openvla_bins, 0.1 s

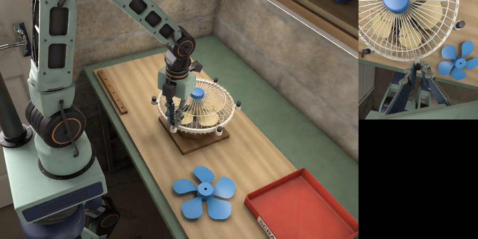R -15 -1 1037, -5 71 71, 85 40 -34, 14. Base. Camera 913, 5 -71 -70

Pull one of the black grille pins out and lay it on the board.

128 127 127 128 128 128 0 128 128 128
